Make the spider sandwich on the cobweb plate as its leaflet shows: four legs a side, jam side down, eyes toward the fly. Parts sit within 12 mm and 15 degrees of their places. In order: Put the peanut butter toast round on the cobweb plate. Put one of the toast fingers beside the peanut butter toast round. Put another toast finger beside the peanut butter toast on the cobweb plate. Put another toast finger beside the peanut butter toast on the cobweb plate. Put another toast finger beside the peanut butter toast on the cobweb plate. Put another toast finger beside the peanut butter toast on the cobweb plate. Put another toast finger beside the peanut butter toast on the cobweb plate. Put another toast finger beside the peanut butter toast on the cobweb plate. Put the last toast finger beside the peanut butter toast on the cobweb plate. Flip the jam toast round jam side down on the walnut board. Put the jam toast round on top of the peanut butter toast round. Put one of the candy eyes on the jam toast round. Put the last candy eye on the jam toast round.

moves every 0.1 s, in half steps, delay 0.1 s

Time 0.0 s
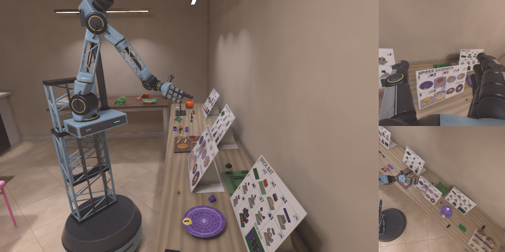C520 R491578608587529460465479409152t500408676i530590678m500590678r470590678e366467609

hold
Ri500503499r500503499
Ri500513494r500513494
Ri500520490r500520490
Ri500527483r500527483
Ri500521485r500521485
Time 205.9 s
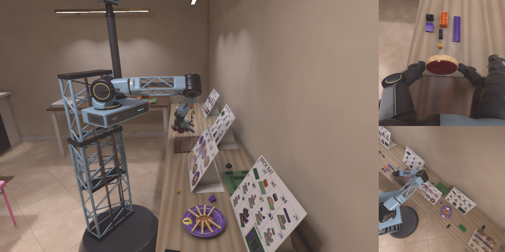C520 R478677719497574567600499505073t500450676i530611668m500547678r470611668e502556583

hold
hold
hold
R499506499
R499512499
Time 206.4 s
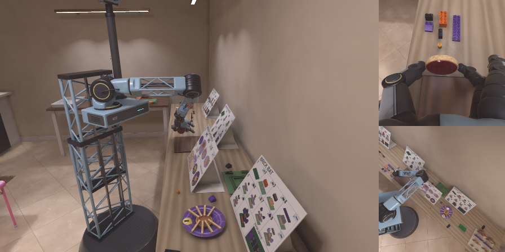C520 R478678719497574567600500504073t500450676i530611668m500547678r470611668e502557583

R499522499
R500528497
R500526494
R501518490497500500500
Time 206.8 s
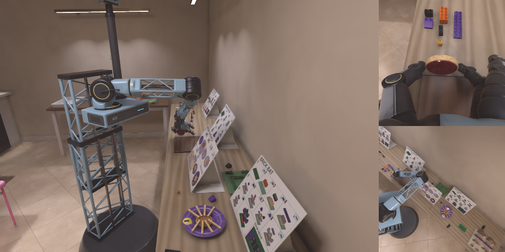C520 R478682719497574567600500504073t500450676i530611668m500547678r470611668e502560583

R498510487492500500500
R498504487484500499500
R498500487476500499500
R501498487470500499500t500504499m500496500e473368622
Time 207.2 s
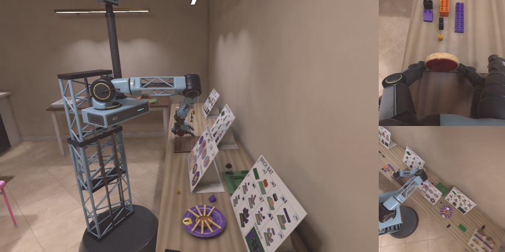C520 R478684716497580560600500504071t500451676i530611668m500545678r470611668e501552592

R500496489467500499500e459368636
R498498490467498499500m500496500e443376643
R497500489473498499500t500503500m500495500e431386645
R499500493479498499500t500503500e419398645
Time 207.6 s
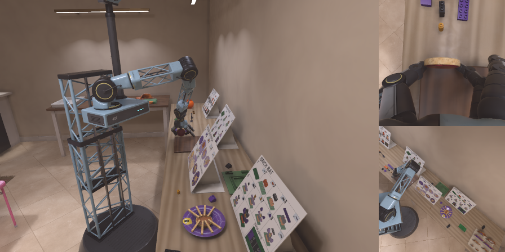C520 R478685713498590543600500505067t500453675i530611668m500543678r470611668e492529616

R504496499483502497500t500504500e437432604
R507494501484502496500m500496500e482482530
R503498491482500499500t500504500e515520479
R500498486476498499500m500496500e518526479
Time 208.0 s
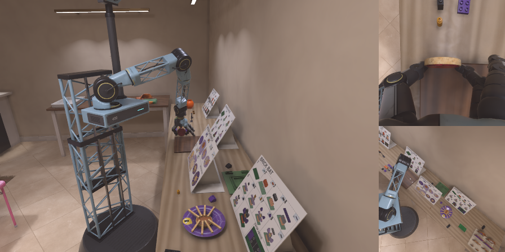C520 R479684713499594534600499504063t500455676i530611668m500542678r470611668e485522627

R497496489473498499500t500504500m500496500e504516501
R494498492472500500500e496510516
R498502487475500500500e496512516
R500502486480500500500m500495499
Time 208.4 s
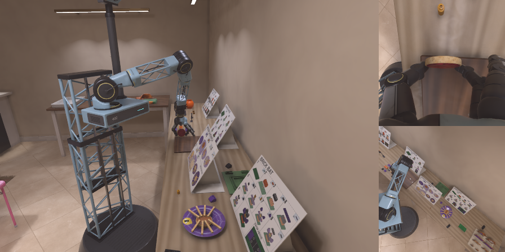C520 R479684710499599517600500504062t500456676i530611668m500542678r470611668e487525626

R500502486487500499500
R500502492493500499500
R500500494
R500494497
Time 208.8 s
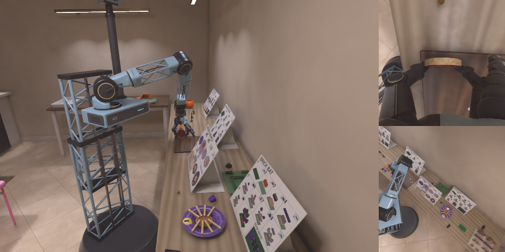C520 R479685708500600509600500505062t500456676i530611668m500541678r470611668e486527628

R501486496503500500500
R500476492508500500500
R501470484514500500500
R501472476524500501500
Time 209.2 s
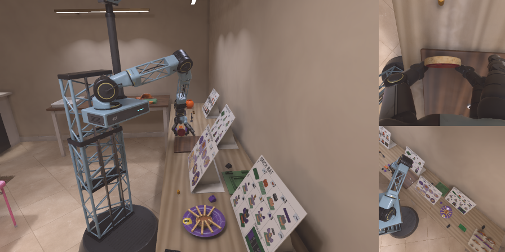C520 R479681706500599512600500505063t500456676i530611668m500542678r470611668e486524626

R503476472530500501500
R500482472527500501500
R500484477523500503500
R497486480520500503500e518498445
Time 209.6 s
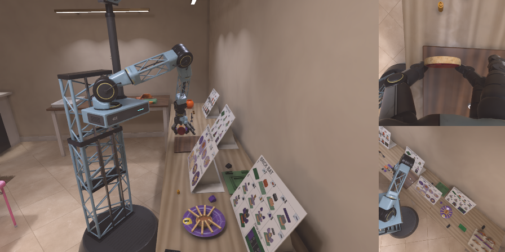C520 R479676702499595531600499505064t500455676i530611668m500543678r470611668e487514617

R500490480517500503500e529516428
R500492483514500503500e529524430
R501494493510500501500e518516456
hold
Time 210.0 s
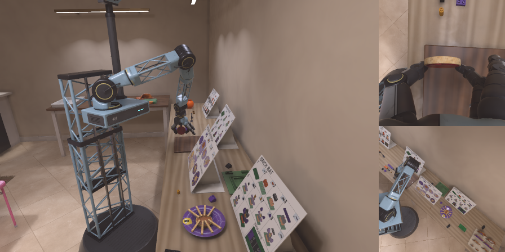C520 R479675699498592540600500505064t500455676i530611668m500543678r470611668e492517605

hold
hold
R500504497503500500500
R500508494504500499500
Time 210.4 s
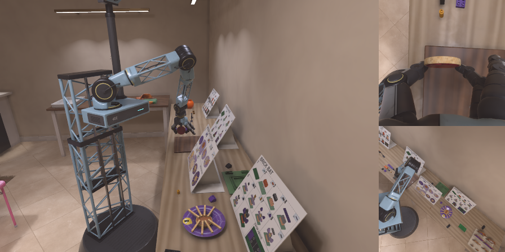C520 R479675699498591541600500505064t500455676i530611668m500543678r470611668e492517605

R501516487510500498500
R506518486514500497500
R508524483520500497500
R510526482521500496500
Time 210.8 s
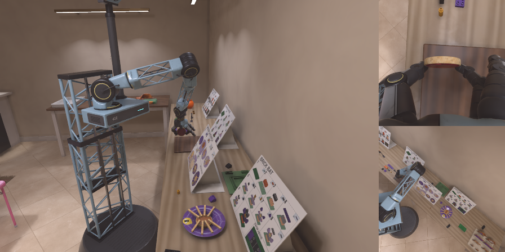C520 R480678697499587548600498505064t500455676i530611668m500543678r470611668e499533587

R508528483521500496500
R508524486520500497500
R504520490516500498500
R503518491510500498500
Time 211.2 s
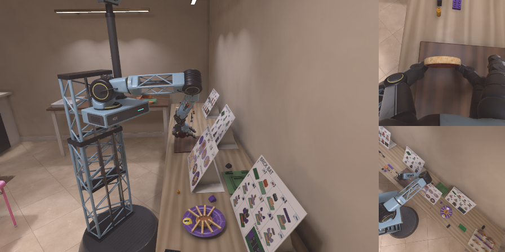C520 R482683694501581558600495505064t500455676i530611668m500543678r470611668e502549571

R500514497
R501512499
hold
R499504499
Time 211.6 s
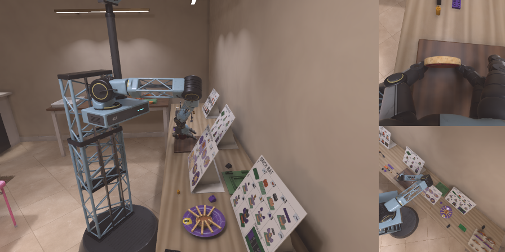C520 R482686694501580560600495505064t500455676i530611668m500543678r470611668e502557565

hold
hold
R500500500
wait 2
Rt500502500m500497500
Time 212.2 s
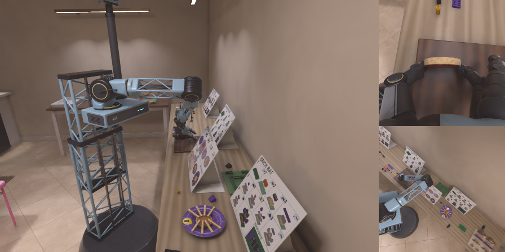C520 R482686694501580560600495505064t500455676i530611668m500543678r470611668e502558565

Rt500499500m500499500
Rm500501500
Rt500499500
Rt500499500m500501500
Rt500498500m500501500
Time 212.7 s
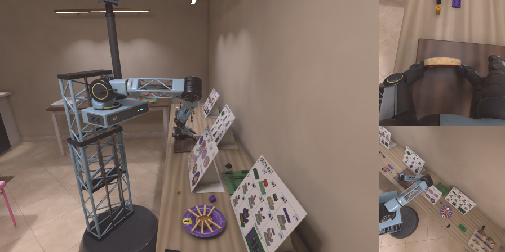C520 R482686694501580560600495505067t500454676i530611668m500544678r470611668e502558565

Rt500495500i500501499m500505500r500501499
Rt500492500i500507495m500508500r500507495
Rt500490500i500510492m500510500r500510492
Ri500510492r500510492
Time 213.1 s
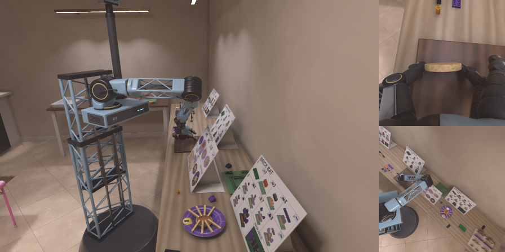C520 R482686694501580560600495505078t500448676i530615665m500550678r470614665e502558565

Ri500507494r500507494
Rr500505496
R500498500i500503498
R500496500501500501500
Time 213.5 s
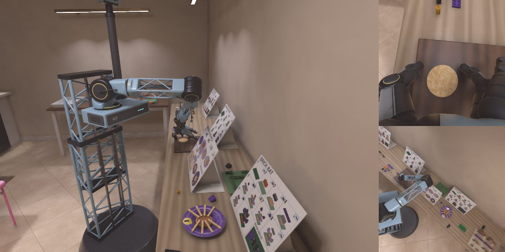C520 R482686694501580560600495505089t500443676i530623658m500555678r470624658e502558565

R500492503
R500488503501498504500
R500486506503496506500
R501486504503496506500
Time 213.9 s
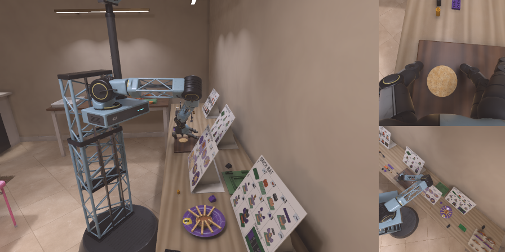C520 R482685694500579561600496505089t500443676i530625657m500555678r470624657e502556565

R501488504503498506500
R501490501
R501494501501500501500
R500496500
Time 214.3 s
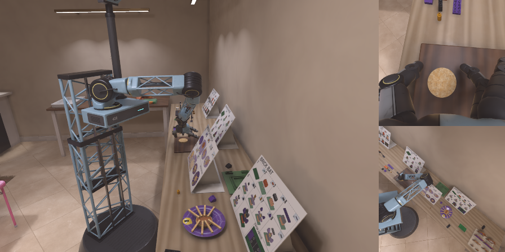C520 R482682695496578562600499507089t500443676i530625657m500555678r470624657e502552567

hold
hold
hold
R500502494497500500500t500499500m500501500
R501504487494500500500
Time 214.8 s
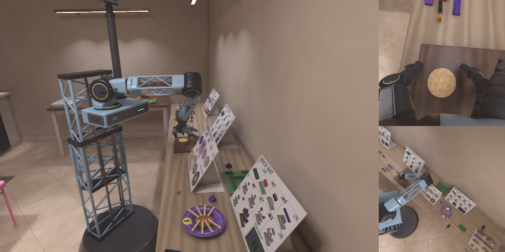C520 R482682695496578563600500507089t500443676i530625657m500555678r470624657e502551567

R504506476489498500500
R505510469484498499500
R508512469484500499500
R505518472484500499500
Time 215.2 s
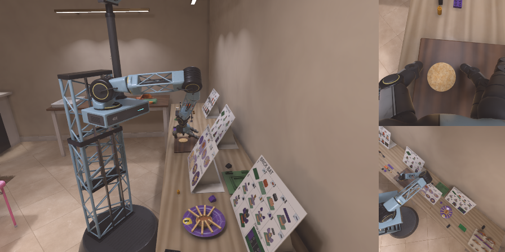C520 R483683691496582557600500507090t500442676i530625657m500556678r470624657e501544572

R504518479489500500500
R500516492
R499512496497500500500
R500508497
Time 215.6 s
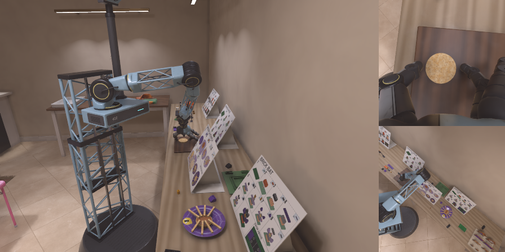C520 R484687687496586552600500507090t500442676i530625657m500556678r470624657e501539578

hold
R500506500
hold
hold
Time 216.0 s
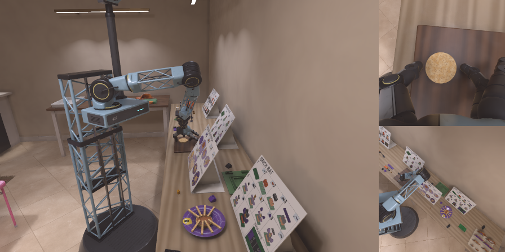C520 R484687686497586551600500507091t500442676i530625657m500556678r470624657e501539578

R500502500t500503500m500496500
R500500500t500506500m500493500
Rt500510500m500490500
Rt500511500m500488500
Rt500511500m500488500
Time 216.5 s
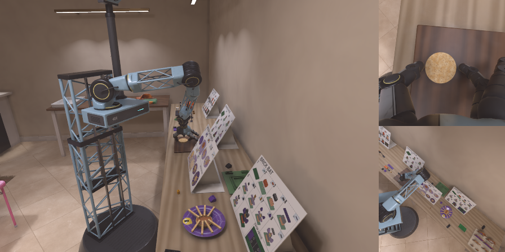C520 R484687687496586551600500507081t500446676i530625657m500551678r470624657e501539578

Rt500502500m500499500
Rt500502499i500498502m500496499r500497502
Ri500496504r500493506
Ri500495505m500494500r500493506
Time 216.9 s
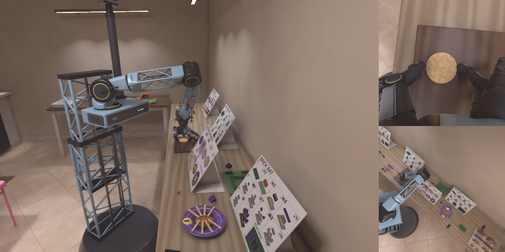C520 R484687687496586551600500507073t500450676i530623659m500547678r470621660e501539579

Rt500503500i500495504r500494505
R497498500i500496503m500495500r500493505
R497494500
R500484500
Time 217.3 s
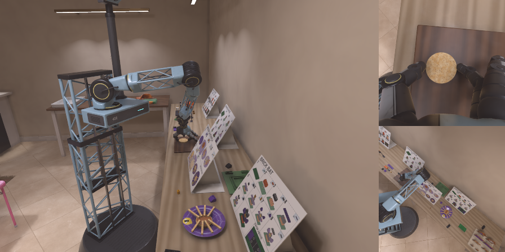C520 R484687687497586551600500507073t500450676i530614666m500546678r470614666e501539578

R500474500i500503498r500497502
R500464500
R497460500
R500464500
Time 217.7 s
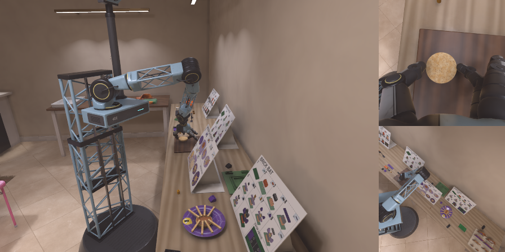C520 R484680687497586551600500507073t500450676i530615665m500546678r470611667e499532579

R500476500
R500488500
hold
hold
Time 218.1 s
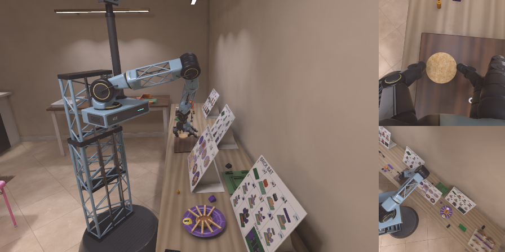C520 R484677687497586551600500507073t500450676i530616665m500546678r470611667e499528580

hold
R500494497
R501484493500502500500
R503470486503504500500
R505456477503506500500e494476455
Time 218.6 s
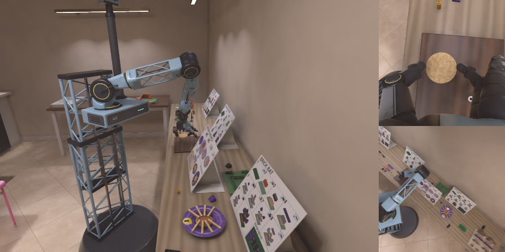C520 R484674685497586551600500506073t500450676i530616665m500546678r470611667e498526577

R510440467503510500500
R512424459503514500500
R512412450506516500500
R516402443506518500500
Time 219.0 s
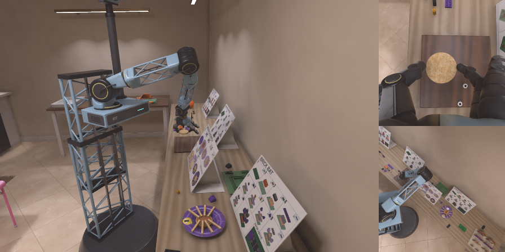C520 R486660678502584553600499497073t500450676i530616665m500546678r470611667e495516563

R516400438506518500500
R518398436506520500500e448426404
R518402433507520501500e441430403
R518402431507522501500
